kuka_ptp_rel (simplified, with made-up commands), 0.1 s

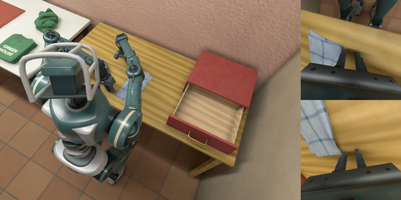R joints 92 -21 -104 30 -85 96 -131, 540 63 820, 0 -26 -97, -1 97 -26, 26. L joints 94 40 -99 135 87 -68 96, 292 62 820, -1 -26 -97, -1 97 -26, 26. Torso joints 266. Base. Camera -179 -403 1801, 47 19 -86, 46 -89 6

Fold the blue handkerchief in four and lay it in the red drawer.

L: PTP_REL {A1 -0.02, A2 0.34, A3 -0.03, A4 0.16, A5 0.01, A6 -0.03, A7 -0.19}
